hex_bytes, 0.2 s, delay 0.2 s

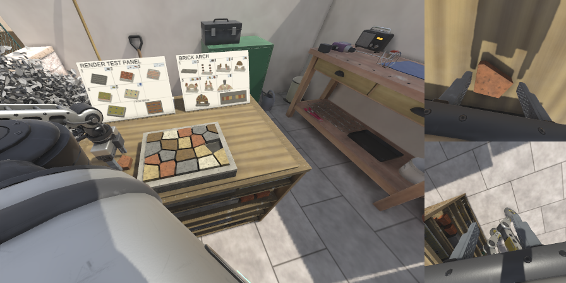R 490 287 -68, 0 100 -1, 13 -1 -99, 58. L -357 452 326, 0 100 0, -21 0 98, 78. Base. Head 37 47. Camera 496, 0 73 68, 100 0 0

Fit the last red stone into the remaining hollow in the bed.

800800800800800800789800802806800800800A75800800800800800
